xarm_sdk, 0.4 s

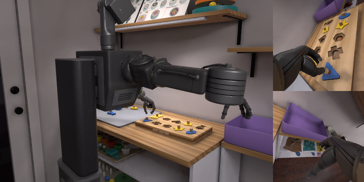R 402 -403 216, 0 1 -100, 85 -52 -1, 81, tips 13 -10 103, 18 89 104, 3 90 105, -11 90 102, -24 88 86. L 491 196 91, 0 1 -100, -85 53 0, 20, tips 13 -23 104, 20 -56 105, 5 -56 105, -9 -33 55, -18 -33 50. Base. Camera -460 -787 480, 64 75 -18, 76 -65 -1
right.set_servo_cartesian([402.1, -402.7, 216.3, -179.7, -0.5, 58.5])
right.set_gripper_position(850)
right.move_thumb(12.6, -10.4, 103.3)
right.move_index(17.7, 89.0, 104.3)
right.move_middle(3.3, 89.6, 105.3)
right.move_ring(-10.5, 89.9, 102.2)
right.move_little(-23.7, 87.9, 85.8)
left.set_servo_cartesian([490.6, 195.8, 91.4, 179.9, 0.3, -122.2])
left.set_gripper_position(215)
left.move_thumb(12.9, -23.0, 104.4)
left.move_index(19.6, -56.1, 105.3)
left.move_middle(5.4, -55.9, 104.8)
left.move_ring(-8.8, -33.5, 55.2)
left.move_little(-18.1, -33.3, 49.9)
base.move(0.0, 0.0, 0.0)

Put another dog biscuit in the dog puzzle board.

right.set_servo_cartesian([401.0, -399.0, 218.2, -179.9, -0.3, 58.6])
left.set_servo_cartesian([489.5, 198.6, 91.2, 180.0, 0.2, -122.2])
left.set_gripper_position(212)
left.move_thumb(13.0, -22.8, 104.4)
left.move_index(19.5, -56.2, 105.3)
left.move_middle(5.4, -55.1, 104.8)
left.move_ring(-8.8, -33.5, 55.1)
left.move_little(-18.3, -33.7, 49.2)
base.move(-8.5, 79.8, -11.7)
